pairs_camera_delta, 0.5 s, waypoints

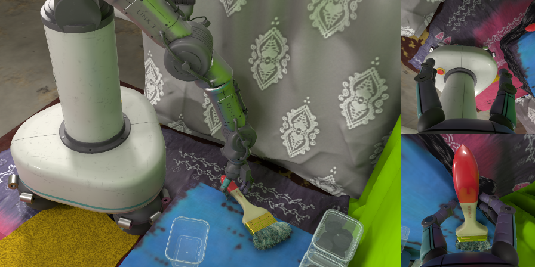R 83 140 1000, 2 82 57, 86 -31 41, 32, tips 0 -22 96, 8 21 97, -8 21 97. L -48 -184 1031, -5 74 67, 26 66 -71, 83, tips 0 50 96, 8 -49 97, -8 -49 97. Camera 780, 5 -74 -67

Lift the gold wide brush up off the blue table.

R: position x=+0 y=-1 z=+0 grip=-18 thumb thumb_x=+0 thumb_y=+7 thumb_z=+0 index index_x=+0 index_y=-8 index_z=+0 middle middle_x=+0 middle_y=-10 middle_z=+0
